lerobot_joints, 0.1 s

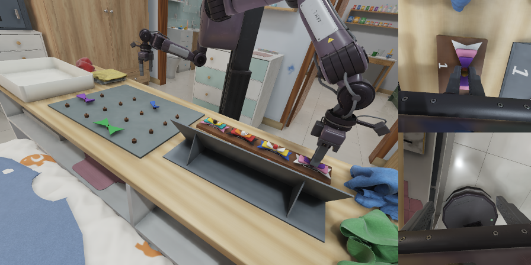R joints 5 0 -19 107 4 -112 30, 441 -110 806, 0 0 -100, -26 -96 0, 110. L joints 67 133 -138 60 -33 42 -2, -215 711 832, 0 0 -100, 59 81 0, 13. Torso joints 698. Base. Camera 184 1130 1157, -9 -84 -53, -99 3 12
{"right_j1.pos": 5.0, "right_j2.pos": -0.1, "right_j3.pos": -18.5, "right_j4.pos": 106.6, "right_j5.pos": 4.4, "right_j6.pos": -111.5, "right_j7.pos": 29.7, "right_grip.pos": 100, "left_j1.pos": 66.6, "left_j2.pos": 132.5, "left_j3.pos": -137.6, "left_j4.pos": 59.9, "left_j5.pos": -32.7, "left_j6.pos": 42.1, "left_j7.pos": -2.3, "left_grip.pos": 12, "t1.pos": 698.1, "forward.pos": 0.0, "left.pos": 0.0, "turn_left.pos": 0.0}

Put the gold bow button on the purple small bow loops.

{"right_j1.pos": 5.0, "right_j2.pos": -0.1, "right_j3.pos": -18.6, "right_j4.pos": 106.6, "right_j5.pos": 4.4, "right_j6.pos": -111.5, "right_j7.pos": 29.7, "right_grip.pos": 100, "left_j1.pos": 66.7, "left_j2.pos": 132.5, "left_j3.pos": -137.7, "left_j4.pos": 59.8, "left_j5.pos": -32.7, "left_j6.pos": 42.0, "left_j7.pos": -2.3, "left_grip.pos": 23, "t1.pos": 698.1, "forward.pos": 0.0, "left.pos": -0.3, "turn_left.pos": 0.0}
